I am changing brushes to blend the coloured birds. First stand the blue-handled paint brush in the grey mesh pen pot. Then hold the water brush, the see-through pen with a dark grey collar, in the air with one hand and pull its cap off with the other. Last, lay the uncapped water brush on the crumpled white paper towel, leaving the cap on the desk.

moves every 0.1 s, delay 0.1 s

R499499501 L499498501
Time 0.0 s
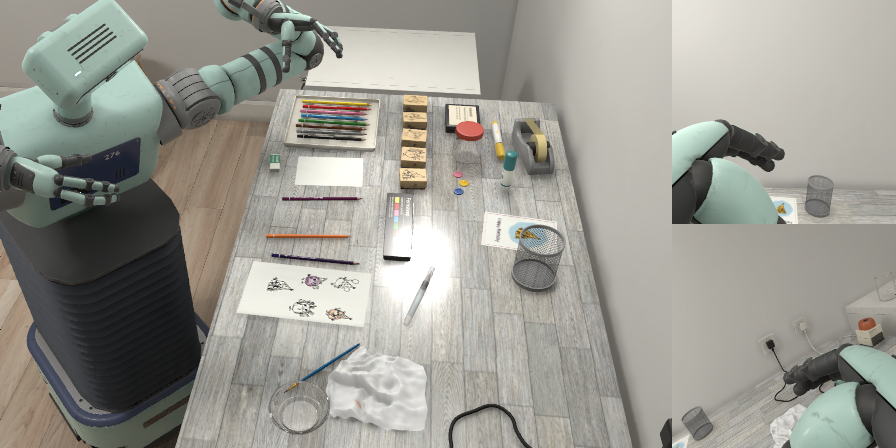C543 R414669454577535553558498418081t513490603i518589604m503590605e312694420 L490673544528555421405525483080t513510603i518411604m503411605e483708618

Lm500501500
Li498500500m500516499
R499498500 Li496500500m500537488
Li496500500m501547468
L498499500i497500500m502535463
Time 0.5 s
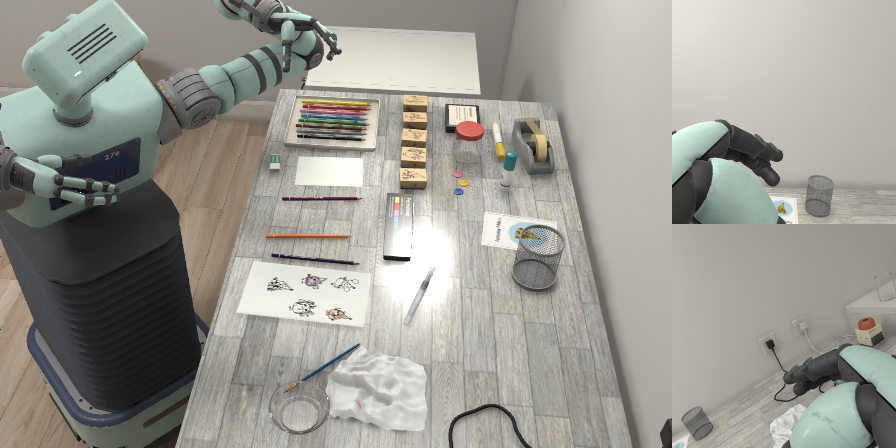C543 R414668454577535553558498418081t513490603i518589604m503590605e312694420 L490673544528555421405525483073t513510603i515411604m503438599e483708618

hold
Lm501504488
L499498501m500501494
Lm500500496
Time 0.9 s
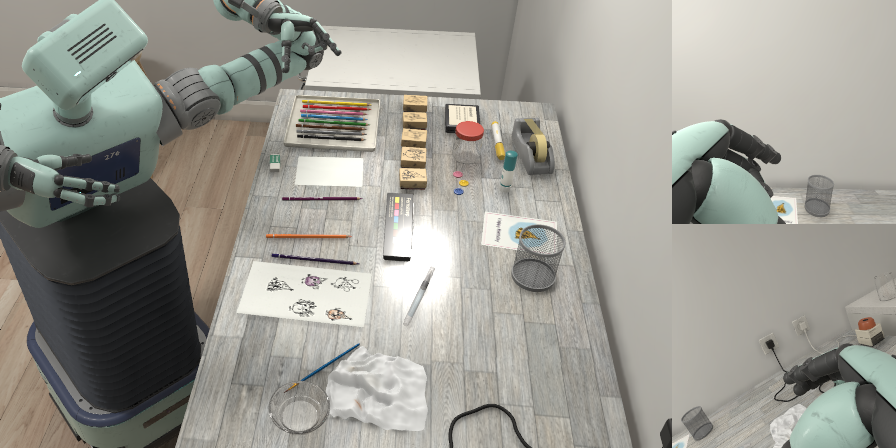C543 R414668454577535553558498418081t513490603i518589604m503590605e312694420 L490673544528555421405525483060t513511603i513411604m505463565e483708618

Lm500500497
L499498499500501500500
L500498495500503499500
L501498492501506498500
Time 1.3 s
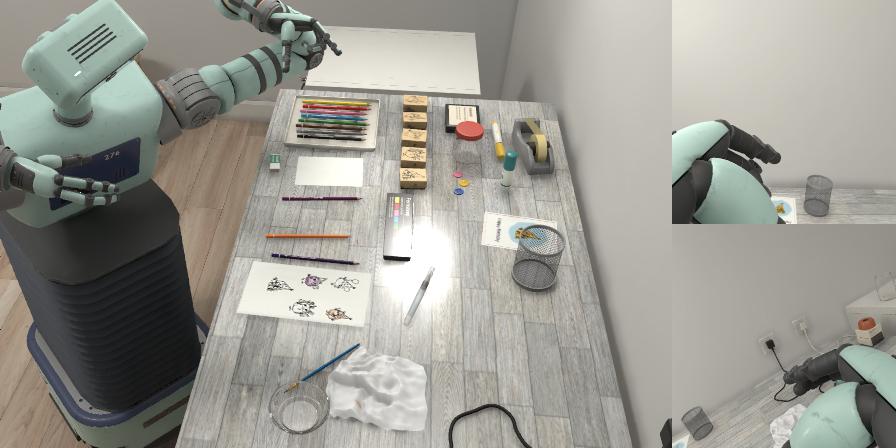C543 R414668454577535553558498418081t513490603i518589604m503590605e312694420 L490673543527555421404525484061t513511603i513411604m505463562e483708618

L502497489501508498500
L503496485501510496500
L504495481501512494500e506507492
L505493478501514492500
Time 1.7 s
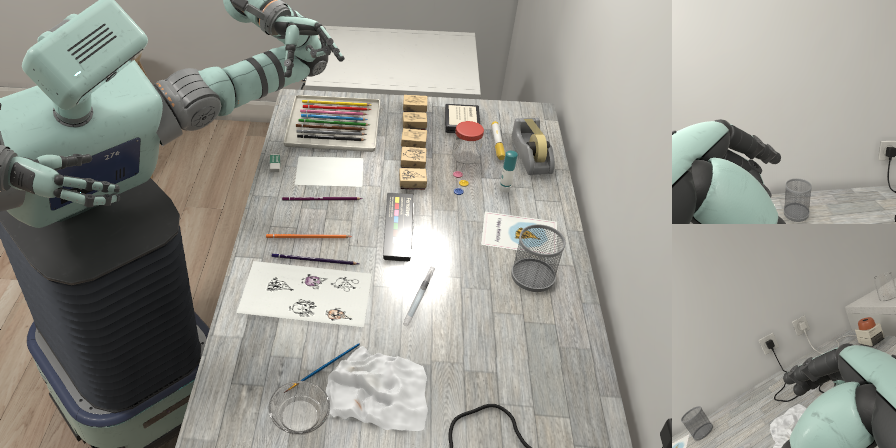C543 R414668454577535553558498418081t513490603i518589604m503590605e312694420 L491672537519555419405530498061t513511603i513411604m505463562e486710615

L505490476501515489500
L506487472500516486500
L507485469499517481500
L507483466498516476500
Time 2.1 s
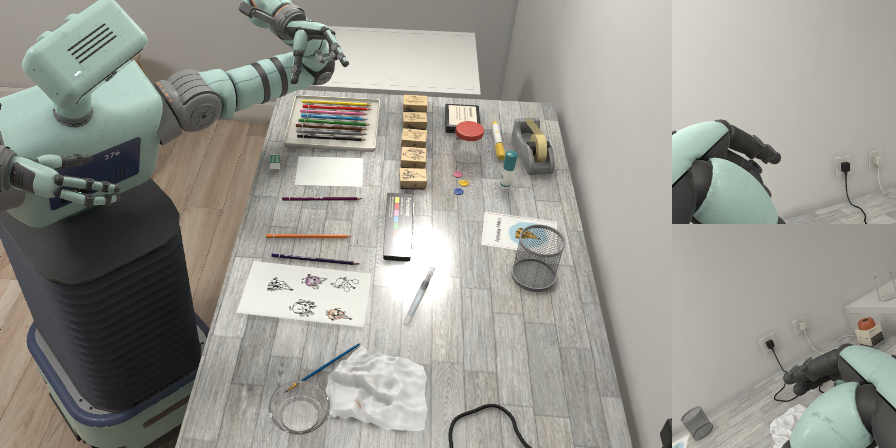C543 R414668454577535553558498418081t513490603i518589604m503590605e312694420 L494668525510554416414546520060t513511603i513411604m505463562e489713610

L507481464497515472500e513509477
L507478463496514467500e514509473
L510477461495510461500e514508471
L514478460495504456500e514508470
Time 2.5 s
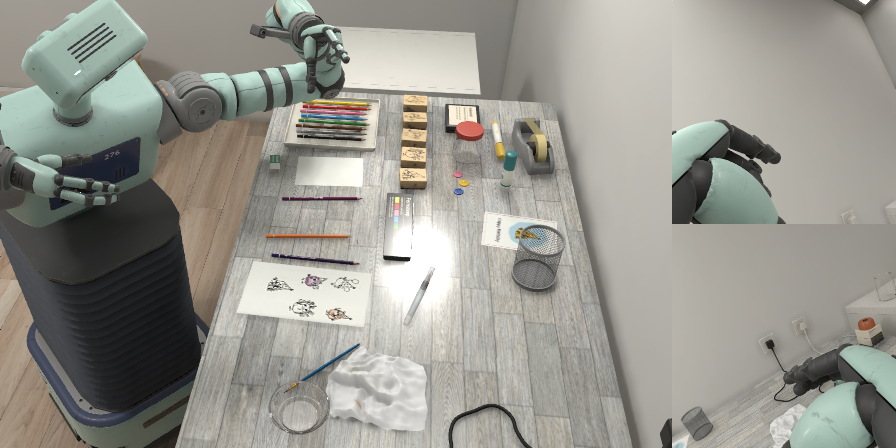C543 R414668454577535553558498418081t513490603i518589604m503590605e312694420 L498660508514545412449579533060t513511603i513411604m505463562e494716601

L519481459494497451500e512508468
L523487459495491448500e511510467
L523495458497486446500e509511467
L518504456500483445500
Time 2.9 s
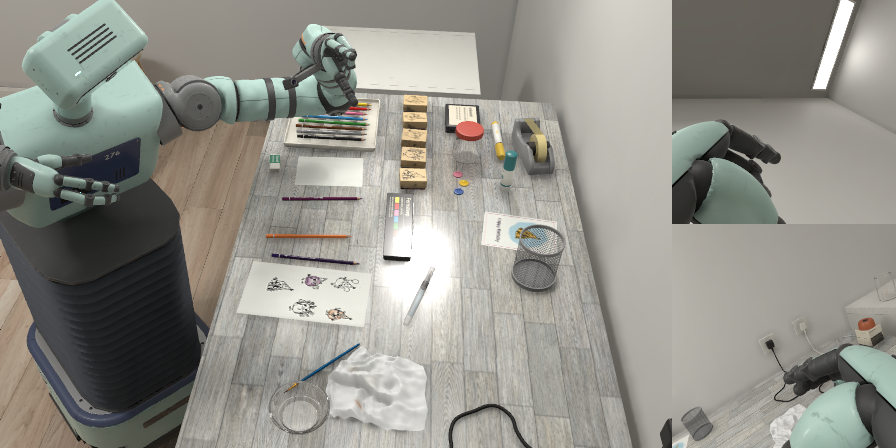C543 R414669454577535553558498418081t513490603i518589604m503590605e312694420 L508653490545517412514595526060t513511603i513411604m505463562e500718588

L507511453502482444500
L495519449504483441500
L482526445506485437500
L467532442507488432500
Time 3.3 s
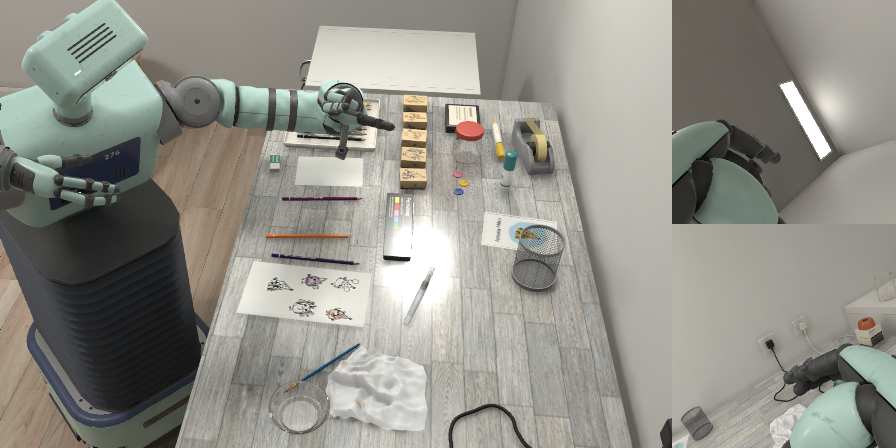C543 R414668454577535553558498418081t513490603i518589604m503590605e312694420 L510657468561470427575552541060t513511603i513411604m505463562e502722573

L452536441506492428500
L441539443504496423500
L432543447501500418500
L429547454497504416500
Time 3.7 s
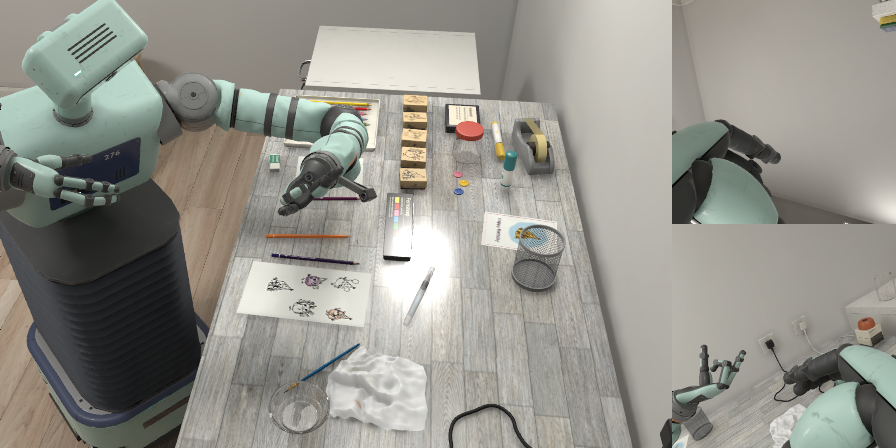C543 R414668454577535553558498418081t513490603i518589604m503590605e312694420 L486673443507429430574457551060t513511603i513411604m505463562e503719558

L434551463495509415500
L447554472496514416500
L464556480497517419500
L483555486498519423500
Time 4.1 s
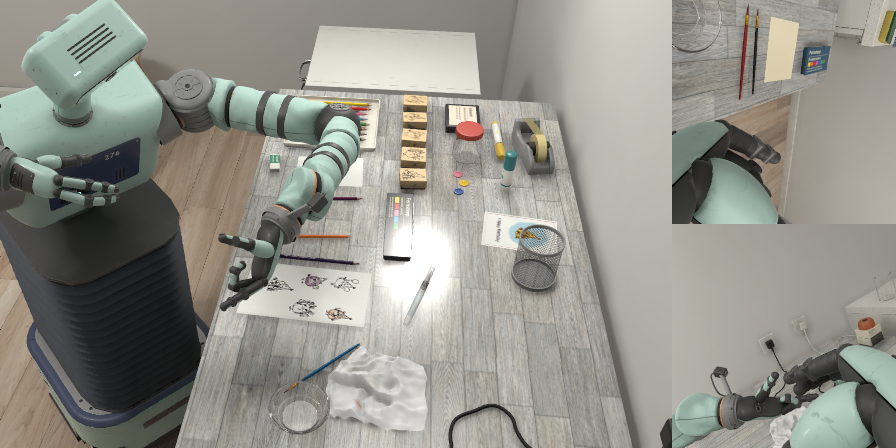C543 R414668454577535553558498418081t513490603i518589604m503590605e312694420 L456701428418483446480419555060t513511603i513411604m505463562e500703537

L501549492501520428500
L517538497503519434500
L529527501505517440500
L536516503508515446500
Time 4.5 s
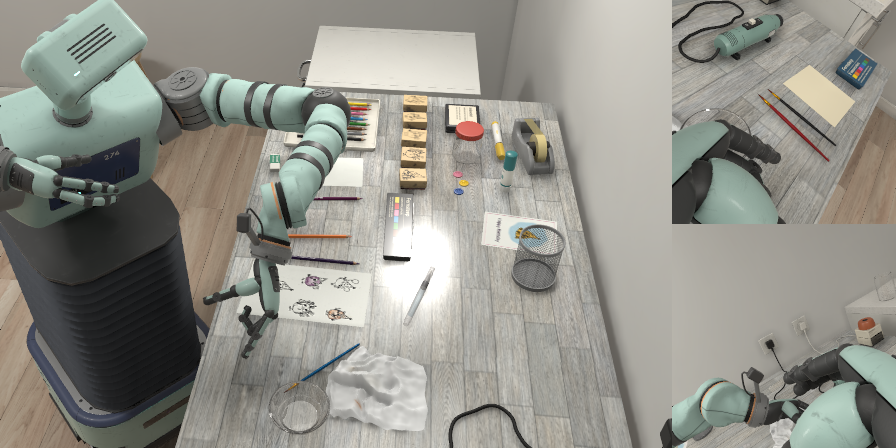C543 R414668453577535553558498418081t513490603i518589604m503590605e312694420 L460721426426559468438459567060t513511603i513411604m505463562e495692530

L539505504509513452500
L537497505509510459500
L533492506508507466500e489483493
L528489506507505473500e492490494
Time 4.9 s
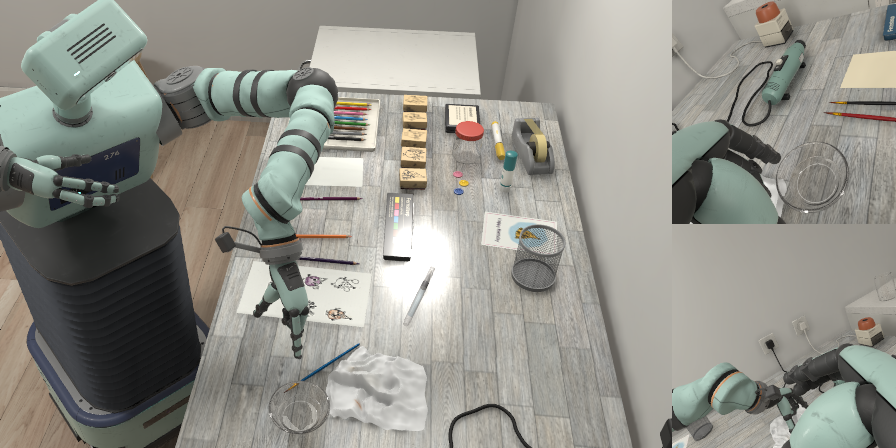C543 R414668454577535553558498418081t513490603i518589604m503590605e312694420 L479725428477597487435495576060t513511603i513411604m505463562e489679525

L521490505506504480500
L513492503504503487500
L506495502502501494500
hold
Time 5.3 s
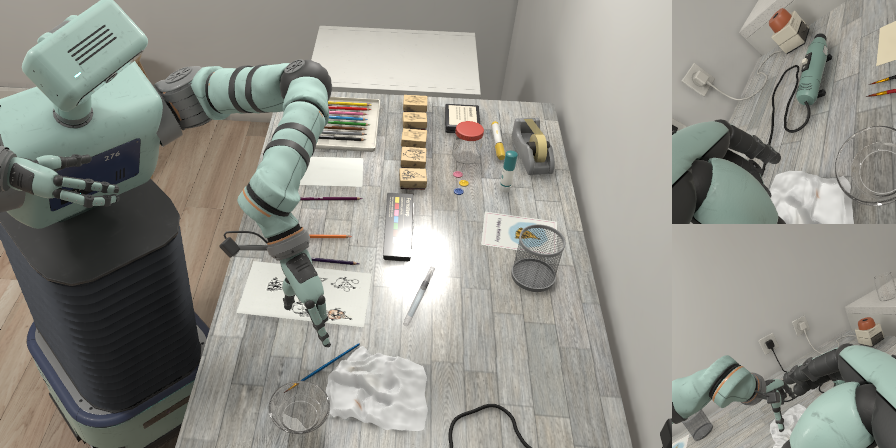C543 R414668454577535553558498418081t513490603i518589604m503590605e312694420 L488721429504600495439506579060t513511603i513411604m505463562e486674524

hold
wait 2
L499498502
L499497503
hold
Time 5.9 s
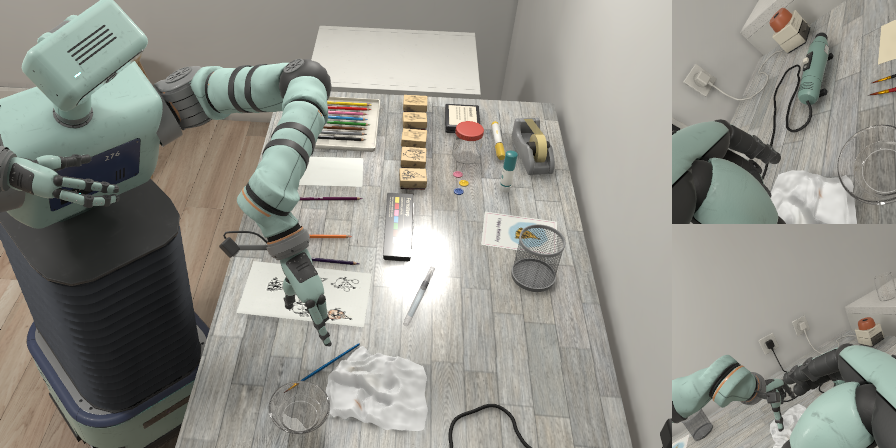C543 R414668453577535553558498418081t513490603i518589604m503590605e312694420 L488721429504600495439506579060t513511603i513411604m505463562e486674524

hold
hold
L499501501t500495501i500504501
L499504501t500491500i500509499
L500508501t500489496i500512494
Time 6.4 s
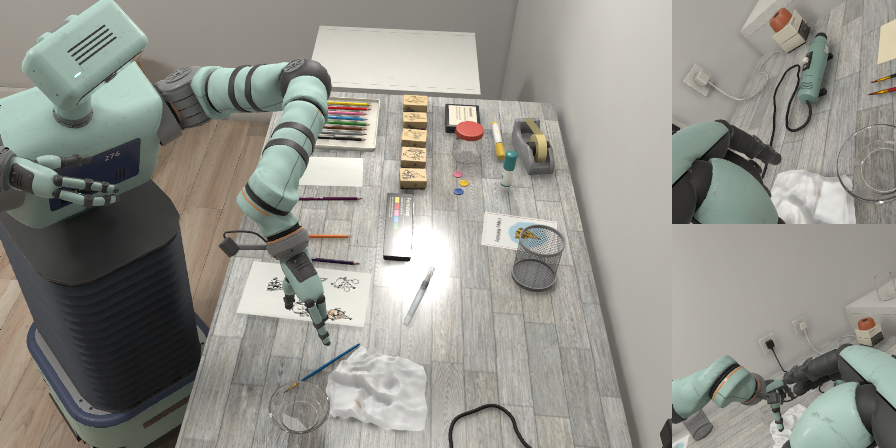C543 R414668454577535553558498418081t513490603i518589604m503590605e312694420 L488722430504600495439506579056t513508604i513414605m505463562e486674524

L500511502t500487489i500514487
L500513502t500488487i500511488
L500515502t500489490i500510493
L499516501t501489495i501510498
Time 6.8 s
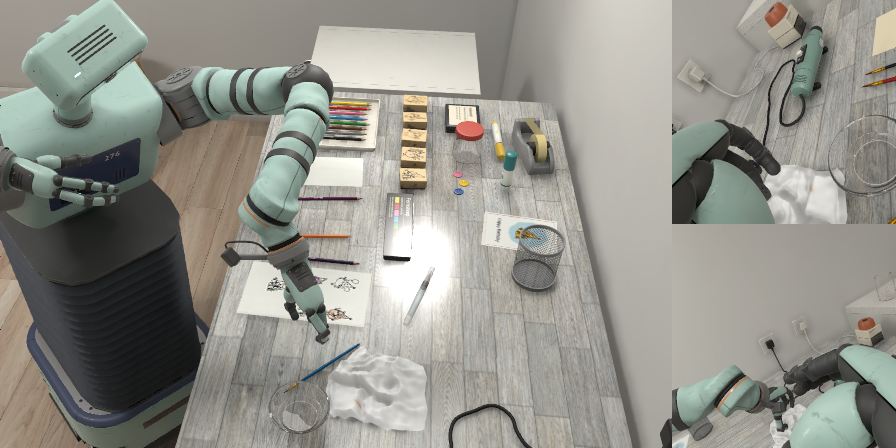C543 R414668454577535553558498418081t513490603i518589604m503590605e312694420 L488728430504600496439506579031t513492594i513432592m505463562e487676524

L499516501t501490499i501511500
L500515501t501489500i501505500
L500515501i501505500
L499516502t499502499i500503499
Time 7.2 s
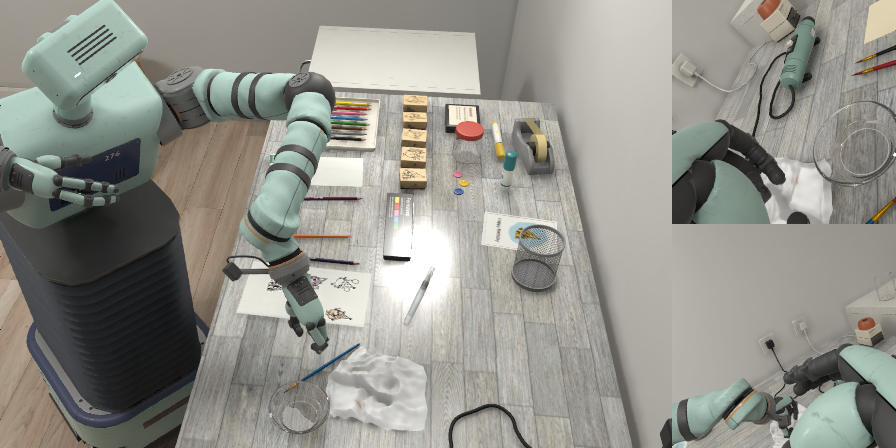C543 R414668454577535553558498418081t513490603i518589604m503590605e312694420 L488735430504600495439506579014t514479591i514442592m505463562e488679523

L499516502t500496497i502512495m500500498
L500516501t500501500i500502500m500500501
L500516501t501498500m500500501
L500515501t501499500i500500501m500500501
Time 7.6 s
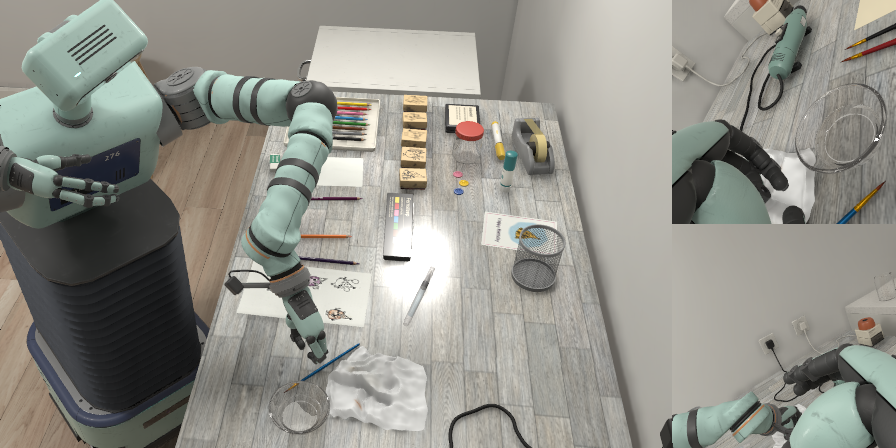C543 R414668454577535553558498418081t513490603i518589604m503590605e312694420 L488743430504600495439506579008t514477590i515448590m505464562e489683522

L500515502t500499500i499498501
L500514502i500498500
L499512501
L499509501i500499500
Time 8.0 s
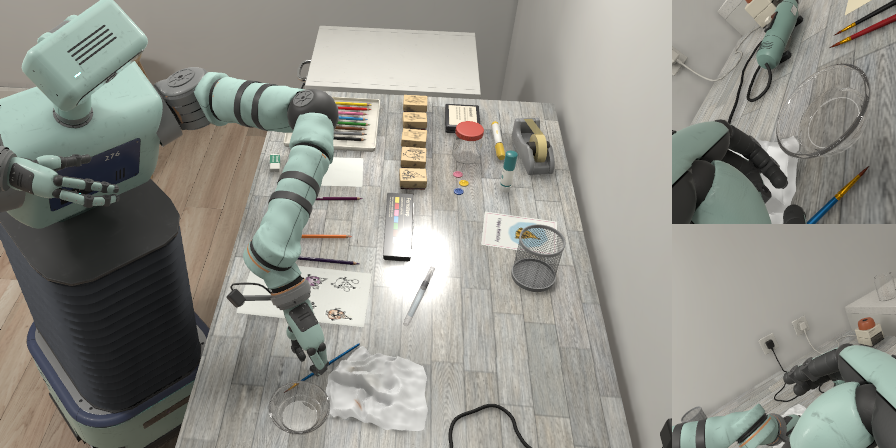C543 R414668454577535553558498418081t513490603i518589604m503590605e312694420 L488750430503600496439506579009t514476590i515446591m505463563e489687521

L500505501
hold
hold
hold
L501503503
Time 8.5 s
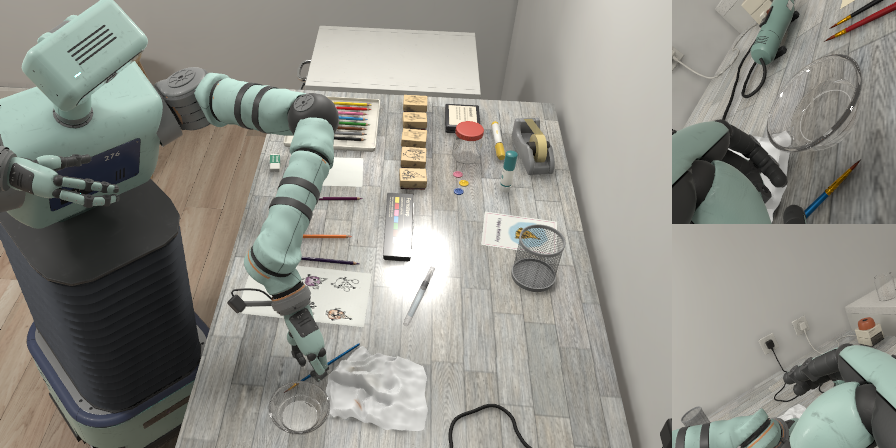C543 R414668454577535553558498418081t513490603i518589604m503590605e312694420 L488753430504600495439506579009t514476590i515445591m505463563e489689521

L502507504
L501509503
L500508501
L500507501
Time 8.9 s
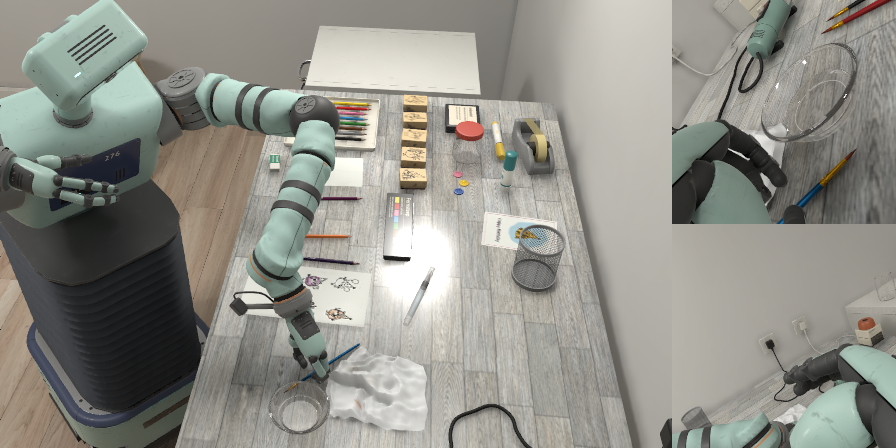C543 R414668454577535553558498418081t513490603i518589604m503590605e312694420 L488756430504600495439506579009t514476590i515445591m505463563e490691521

L500506502
L500504501
L500502501
L500502501
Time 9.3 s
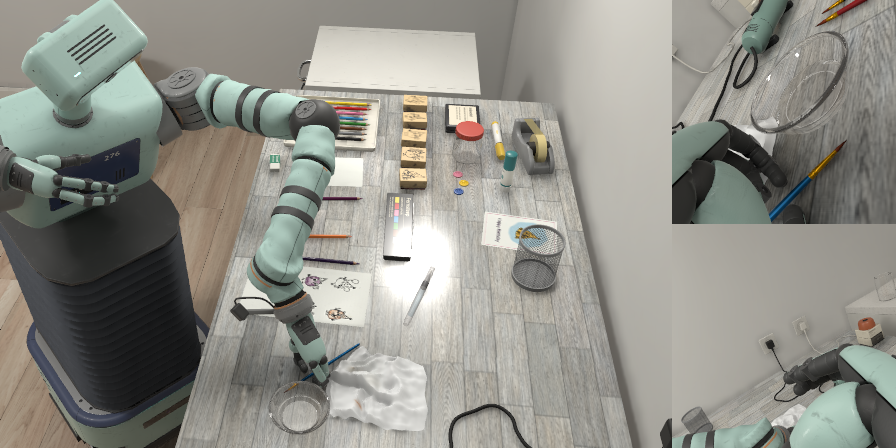C543 R414668454577535553558497418081t513490603i518589604m503590605e312694420 L489758430503600495439506579009t514476590i515445591m505463563e490692520

Lt501500501
Lt501501502
hold
Lt501498502i500502501
L500501501t500496501i500504500
Li500505500
L500500501i501505500
